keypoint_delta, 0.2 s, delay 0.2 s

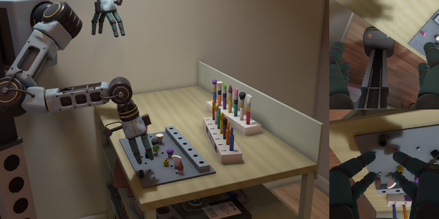R -88 528 1032, 24 97 4, -19 0 98, 24, tips 19 -20 131, 19 21 131, -19 21 131, -19 -21 131. L -240 220 1524, 0 100 0, 78 0 -62, 112, tips 19 66 131, 19 -66 131, -19 -66 131, -19 66 131. Base. Camera 610, -2 35 94, 100 5 0

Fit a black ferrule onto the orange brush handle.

R499505497498500502500500493t500500500i500500500m500501500r500500500 L501500500
